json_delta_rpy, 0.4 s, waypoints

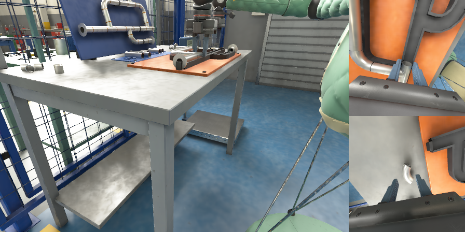R 726 -531 861, 0 0 -100, -10 99 0, 46. L 595 -131 842, 0 0 -100, -98 -19 0, 30. Camera 182 568 943, 55 -72 -43, -79 -61 1

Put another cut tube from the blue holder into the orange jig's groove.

{"right": {"position": {"x": 0.1, "y": 0.2, "z": 0.1}, "rotation": {"roll": 0.0, "pitch": -0.1, "yaw": -0.1}}, "left": {"position": {"x": -0.4, "y": 0.5, "z": 13.8}, "rotation": {"roll": 0.0, "pitch": -0.1, "yaw": -0.5}, "grip": 0.36}}
